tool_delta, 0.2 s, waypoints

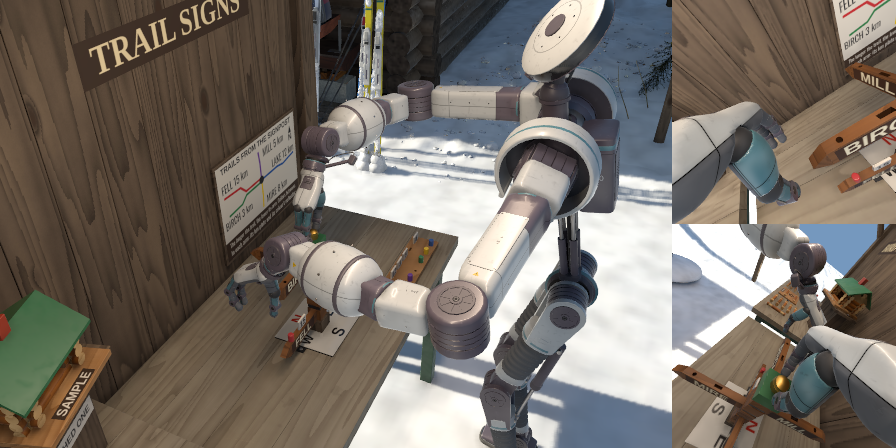R -98 983 1441, -1 100 -2, -43 -2 -90, 18, tips 21 31 154, 23 83 155, 9 55 87. L -234 1063 1219, -1 100 -1, 90 0 -43, 74, tips 21 -11 153, 30 -105 154, 6 -105 155. Base. Camera 1347, -2 56 83, 100 3 0

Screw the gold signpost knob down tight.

R500500500500500500499t488502500i513498500m500500500 L500500500500500500501t500501500i500500500m500500500 B500500500
